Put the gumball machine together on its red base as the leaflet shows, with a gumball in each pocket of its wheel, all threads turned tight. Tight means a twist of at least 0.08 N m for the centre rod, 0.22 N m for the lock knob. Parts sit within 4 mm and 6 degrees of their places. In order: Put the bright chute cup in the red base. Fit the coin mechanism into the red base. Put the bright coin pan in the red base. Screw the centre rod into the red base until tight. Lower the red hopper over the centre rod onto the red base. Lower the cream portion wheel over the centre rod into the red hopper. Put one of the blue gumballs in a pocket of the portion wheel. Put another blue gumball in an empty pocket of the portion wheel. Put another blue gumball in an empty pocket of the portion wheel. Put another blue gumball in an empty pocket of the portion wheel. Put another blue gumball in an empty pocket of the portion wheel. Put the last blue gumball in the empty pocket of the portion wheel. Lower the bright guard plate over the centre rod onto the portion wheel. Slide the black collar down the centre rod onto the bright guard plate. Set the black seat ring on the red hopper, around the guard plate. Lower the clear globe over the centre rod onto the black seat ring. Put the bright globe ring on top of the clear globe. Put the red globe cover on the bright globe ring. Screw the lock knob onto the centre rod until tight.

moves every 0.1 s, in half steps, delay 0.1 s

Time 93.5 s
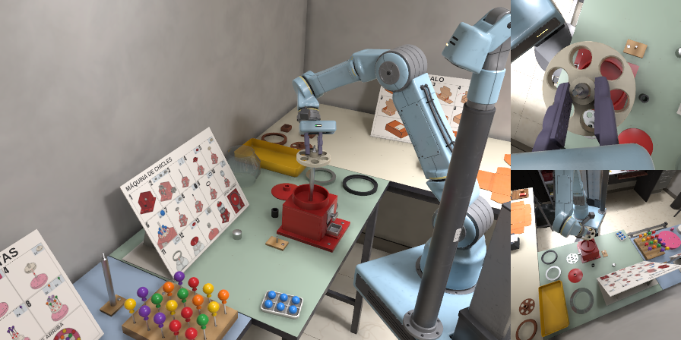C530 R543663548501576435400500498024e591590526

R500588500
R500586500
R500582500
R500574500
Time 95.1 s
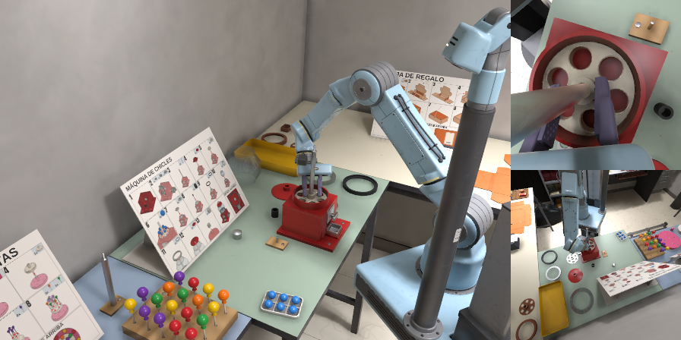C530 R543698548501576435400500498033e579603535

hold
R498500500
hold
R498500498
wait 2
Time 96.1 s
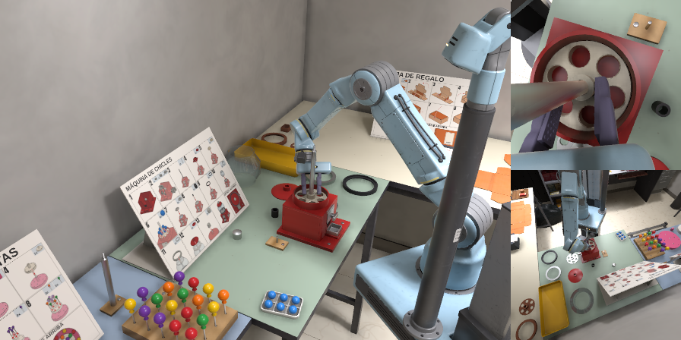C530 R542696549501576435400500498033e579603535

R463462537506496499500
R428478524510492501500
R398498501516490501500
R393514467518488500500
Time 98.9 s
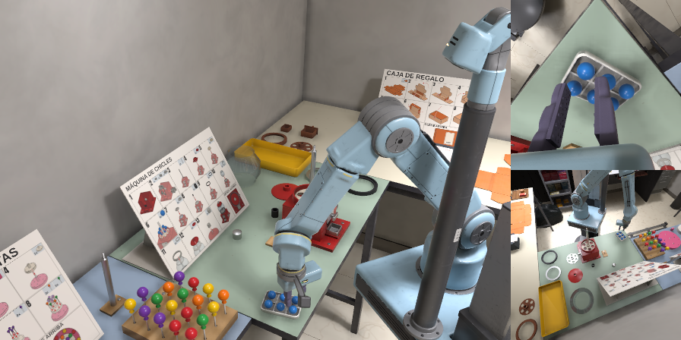C530 R525718456501600499412500452027e569599459

R500534504
R500528502
R502518500
R502508500
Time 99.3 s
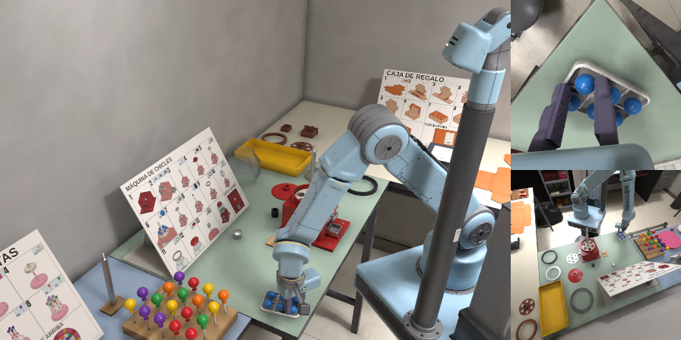C530 R525725457500600499412500452027e565603459

hold
hold
R500500500500500500491
hold
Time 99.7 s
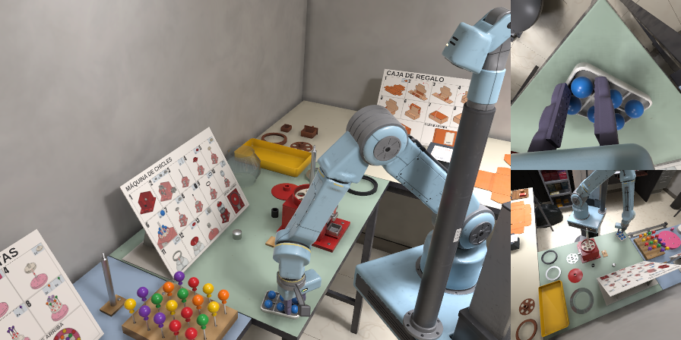C530 R526725457501600499412500452027e564603459

hold
R500500500500500500496
hold
hold
R500488500
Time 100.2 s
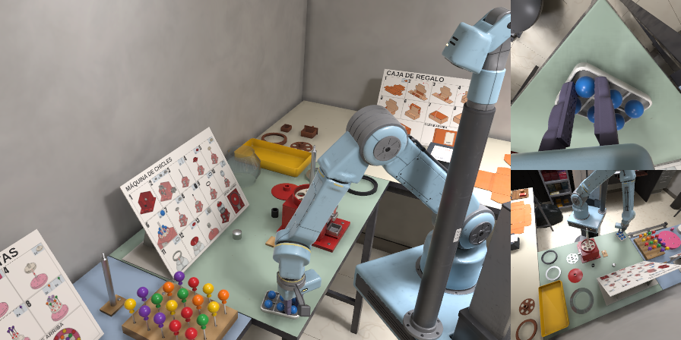C530 R526725457501600499412500452020e564603459

R500476500
R500472500
R500476500
R500486500
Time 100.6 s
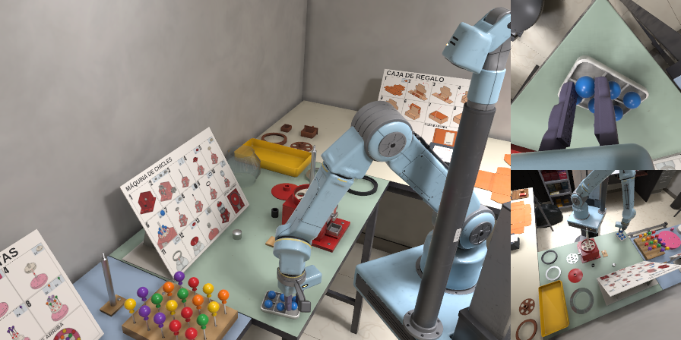C530 R526721457500600498412500452020e567601460

hold
hold
hold
R503482512498484500500
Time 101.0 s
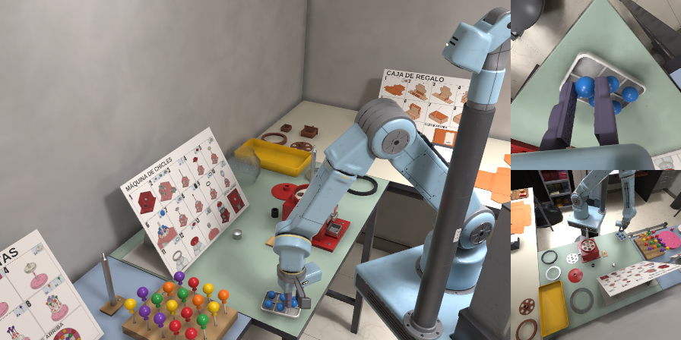C530 R526720457501600499412500452020e568600460

R506464524498468498500
R511452533496456498500
R511446535496448496500
R512442543498444496500
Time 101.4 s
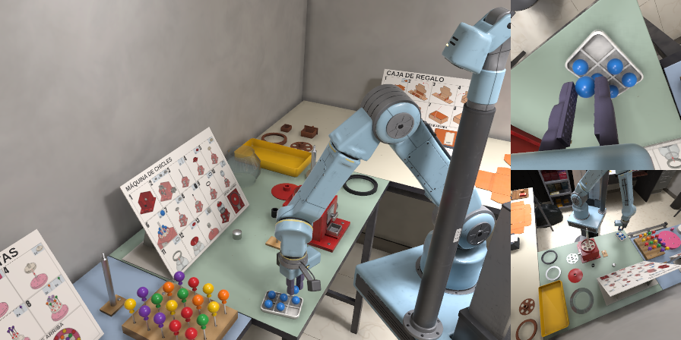C530 R527711462502600497428499431020e571595467

R512446543498444496500e534470543
R514448547497444494500e534474541
R514450551497444494500e532476541
R517456555497444494500e529480538
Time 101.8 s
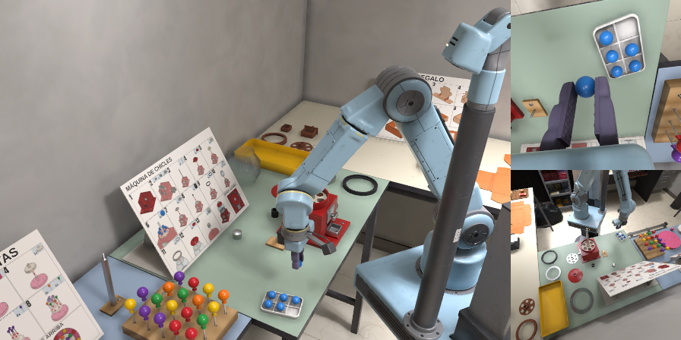C530 R530699473507600497464499407020e579588477

R517460557499444494500
R517466559499444494500
R518472565499444494500
R518480569501444494500
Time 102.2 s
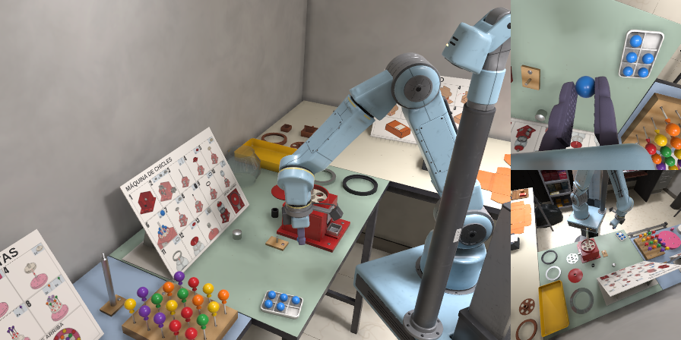C530 R534691486511599500506499400020e586584485

R520486569501444494500
R520492569502444496500
R518498571504444496500
R518502571504444496500
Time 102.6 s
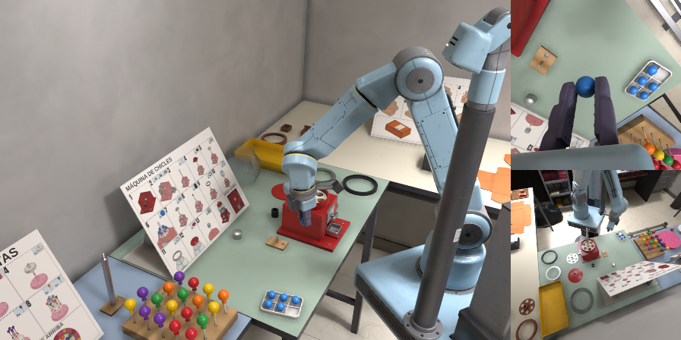C530 R538688501514599507548500412020e590582492

R518504571504444496500
R518504571504446496500
R518506571506446497500
R518508573506444497500
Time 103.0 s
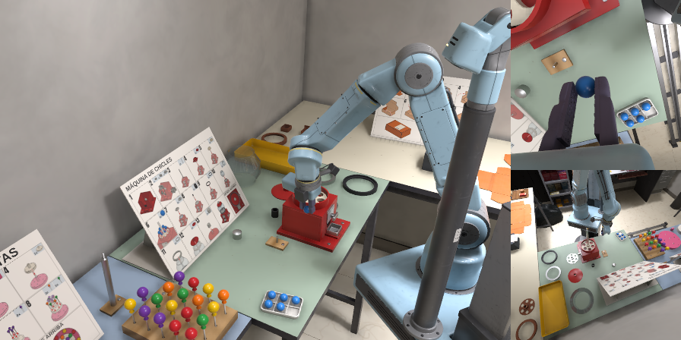C530 R542689517512598515580500440020e592581497

R518510571506444497500
R516512569506444497500
R518512567506444499500
R513510559504452500500
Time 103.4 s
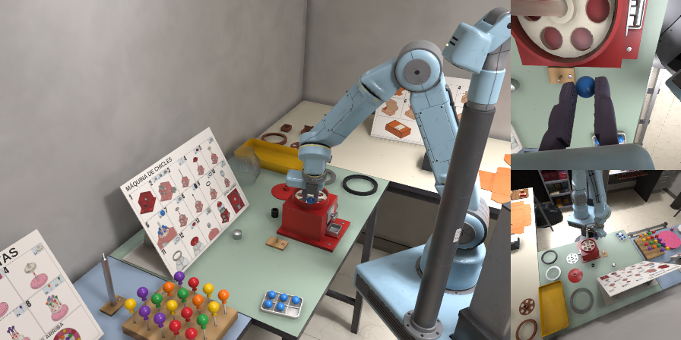C530 R546691532505597524598500479020e594581502

R512508549504462500500
R506506528502478500500
hold
hold
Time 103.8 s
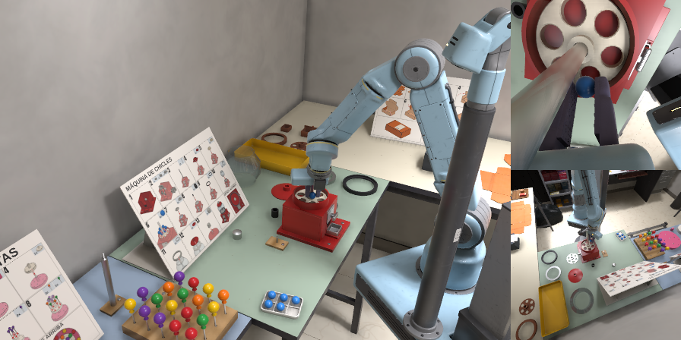C530 R548693541500597526600500503020e596581507

R500508500502500502500
R500518500
R498522500
R498520500
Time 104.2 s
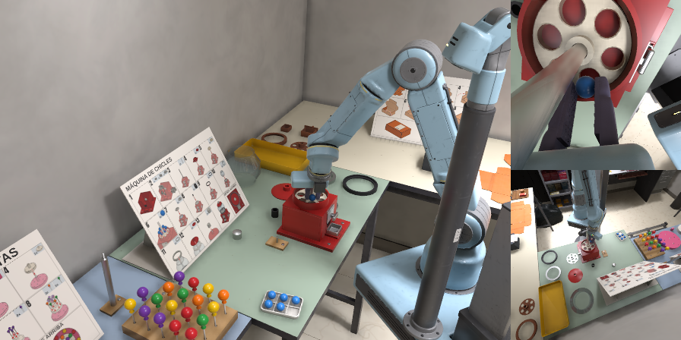C530 R548696541499596527600501503020e595582507

R500516500500502500500
R500512500
R500508500
hold
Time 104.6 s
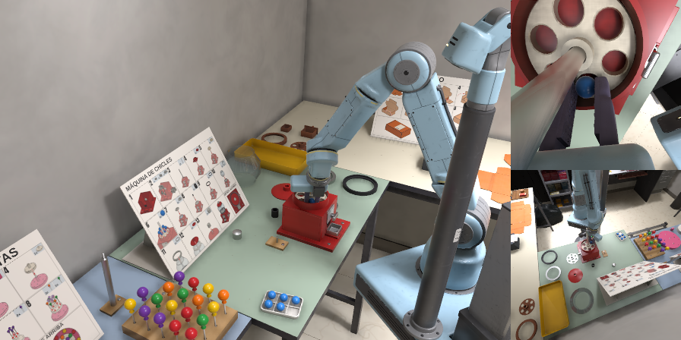C530 R548699541499596527600501502020e592584508

hold
R500500500500500500505
hold
hold
hold
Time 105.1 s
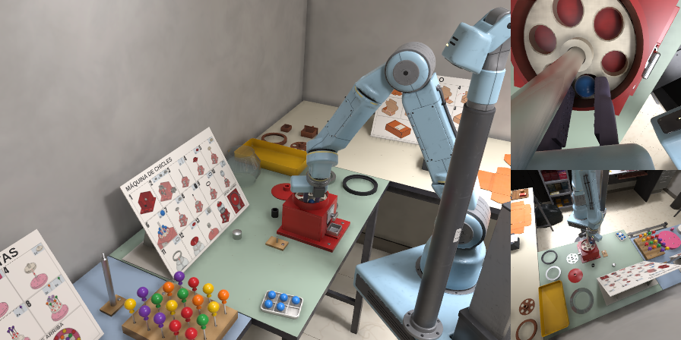C530 R548699541499596527600501502025e591584508

hold
hold
R502488496
R505472492498502500503
R518458478498510500500
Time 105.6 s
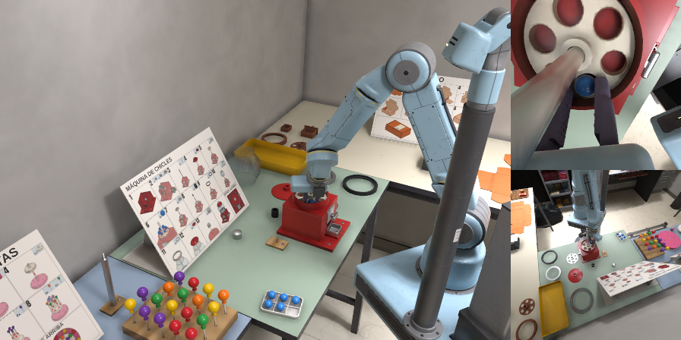C530 R548698541499596527600500502025e592583508

R531456459496520500500
R530474425494536501500
R519500400490548501500
R496522390490552501500e477502466
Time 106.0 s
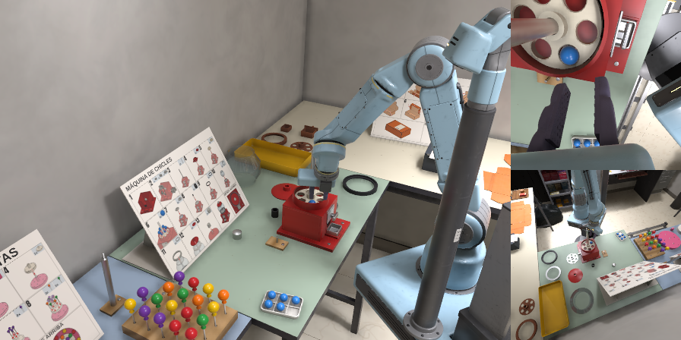C530 R553690531502597524599501486028e601578501

R478534391490552503500e455512472
R467544395490552505500e444520477
R461546395490554505500e438524475
R459546397490554505500e437528471
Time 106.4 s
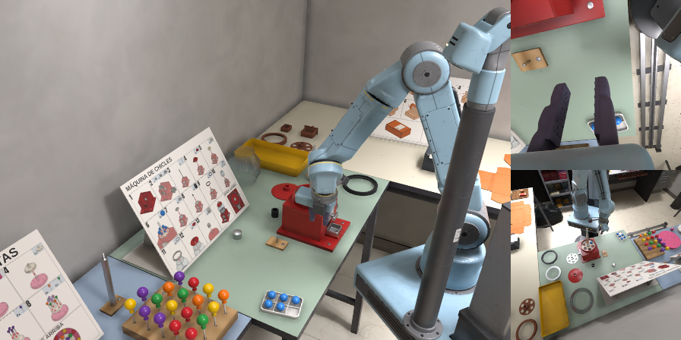C530 R550697507507599514586501449028e593581495

R457546399491552507500
R457546399493552509500
R457544401495552510500
R460542407495550508500
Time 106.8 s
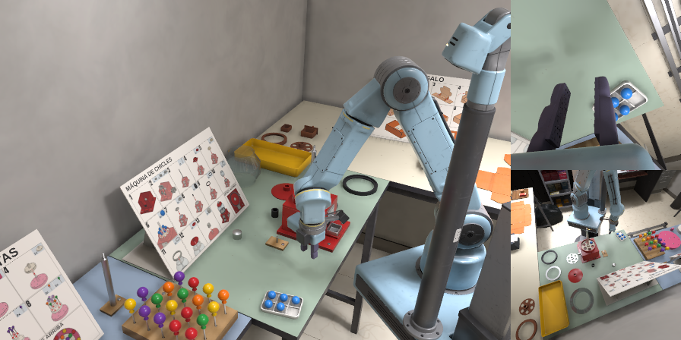C530 R541707485507600505558500419028e579587487

R463538417495544508500
R470530434497534508500
R480520456498524504500
R490508479498512502500
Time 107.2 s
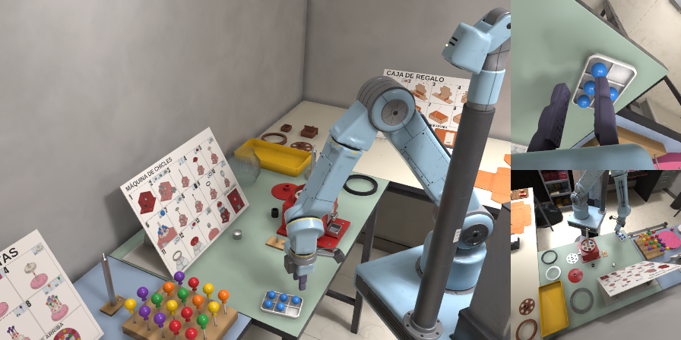C530 R533715466501600500529500404028e571594475

hold
hold
R500500500
R500504500
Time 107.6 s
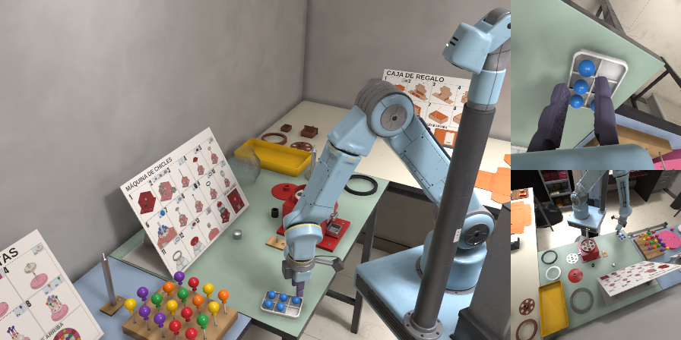C530 R531716464500600500523499403028e570595474

R500514500
R498526500
R498532500
R498532502
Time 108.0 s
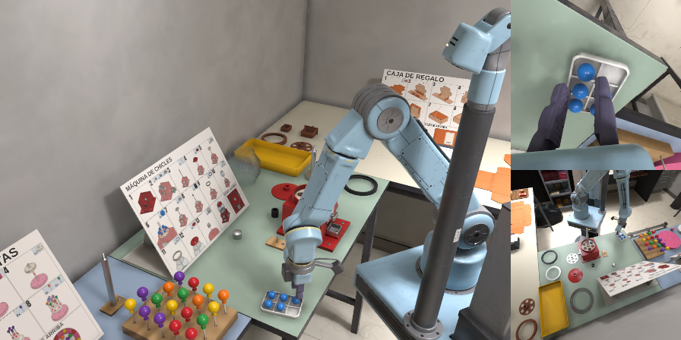C530 R531720463500600499523499403028e567597473

R498526502
R498518502
R500508502
hold
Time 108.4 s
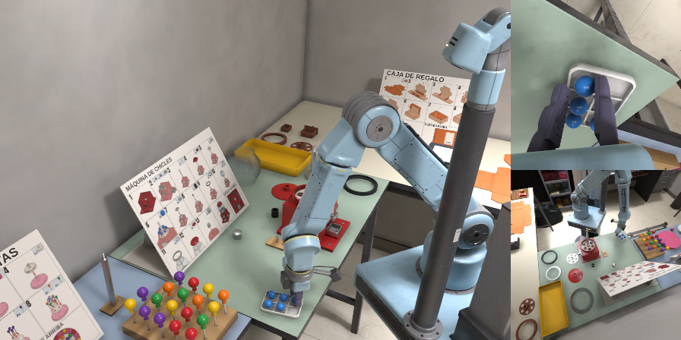C530 R531725464501600499524499403028e563601473

hold
R500500500500500500491
hold
hold
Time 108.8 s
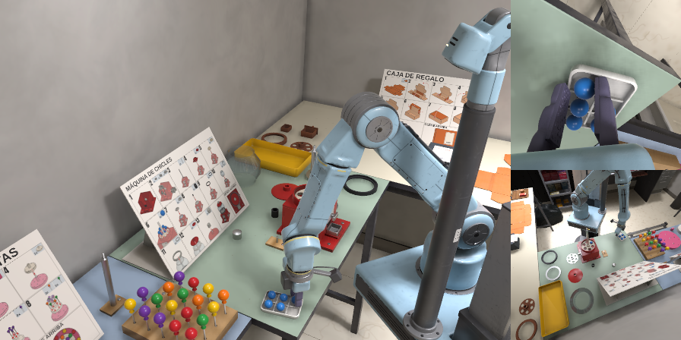C530 R531726464500600499523499403025e563601473

R500500500500500500495
hold
hold
R500500500500500500508
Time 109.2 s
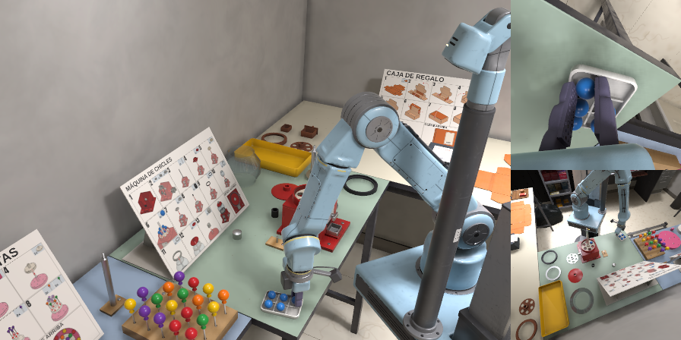C530 R531726464500600499523499403020e563601473

hold
hold
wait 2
R500488500
R500476500
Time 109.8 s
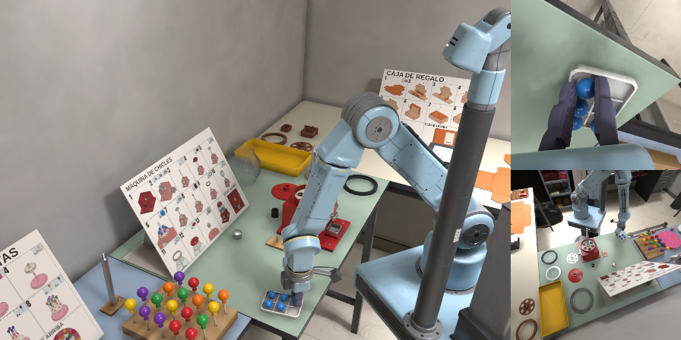C530 R531726464500600499523499403020e563601473

R500472500
R500476500
R500486500
R500494500
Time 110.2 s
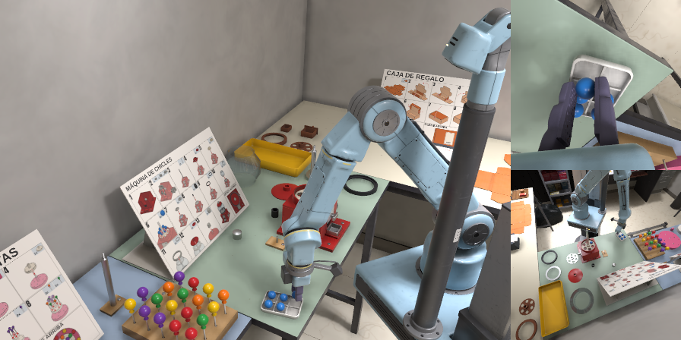C530 R531720464500600499523499403020e567597473

hold
hold
R502492518502498498500
R505480538502496496500
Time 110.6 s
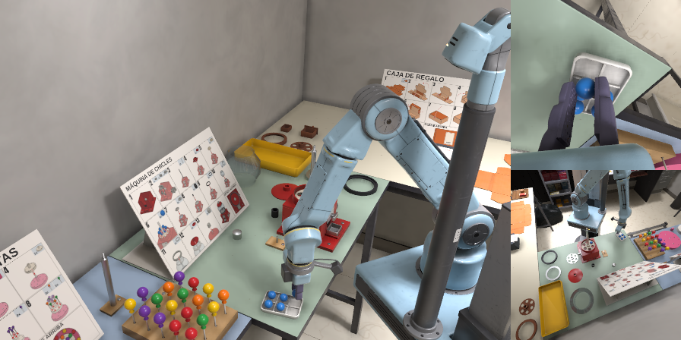C530 R531719464501600500524499403020e567597474

R508468564501494494500
R511458581501490492500
R514452595503488490500
R515448605503488490500
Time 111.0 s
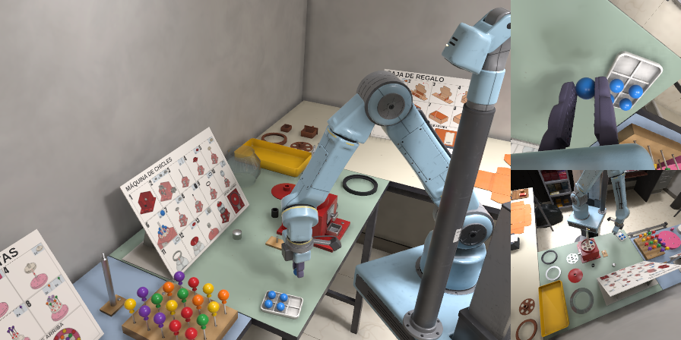C530 R533711480506600501530500405020e572593483

R513448605503488490500
R513448607505488490500e535480537
R513448607505488490500e531484531
R514452609505488492500e527488534
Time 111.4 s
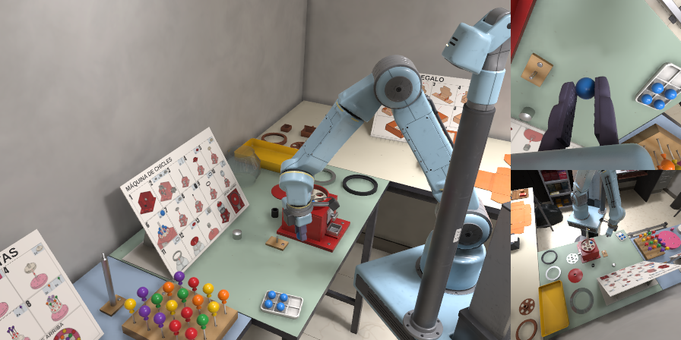C530 R536700503513599505539500408020e580587494

R514460611505488492500e519494534
R514468615505488490500
R512482609505488490500
R509496598505490492500
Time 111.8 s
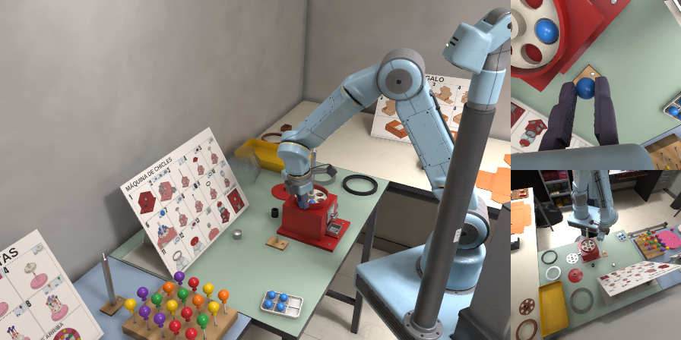C530 R539692528519598510547500412020e585586502

R507506576503492494500
R504510550
R500506524502498500500
R501502506
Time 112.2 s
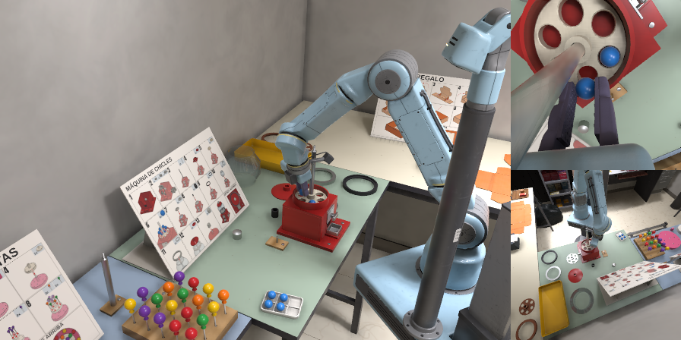C530 R540693543522597513551500414020e582589509

hold
hold
R500510500
R500518500
